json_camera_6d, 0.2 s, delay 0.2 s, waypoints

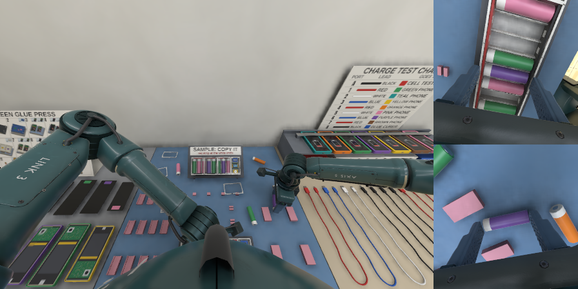R 231 220 564, 0 75 66, 24 -64 73, 67. L -33 318 425, 0 75 67, 2 67 -75, 72. Base. Head 0 41. Camera 564, 0 -75 -66
{"right": {"position": [0.231, 0.220, 0.564], "rotation": [-0.971, -0.157, 0.180, 0.239, -0.642, 0.729], "gripper": 0.067}, "left": {"position": [-0.033, 0.318, 0.425], "rotation": [1.000, -0.010, 0.017, 0.019, 0.666, -0.746], "gripper": 0.072}, "base": [0.000, 0.000, 0.000], "head": [0.000, 0.721]}

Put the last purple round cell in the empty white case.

{"right": {"position": [0.230, 0.214, 0.558], "rotation": [-0.972, -0.153, 0.178, 0.235, -0.645, 0.727], "gripper": 0.062}, "left": {"position": [-0.034, 0.312, 0.421], "rotation": [1.000, 0.000, 0.005, 0.003, 0.666, -0.746], "gripper": 0.072}, "base": [0.000, 0.000, 0.000], "head": [-0.002, 0.720]}
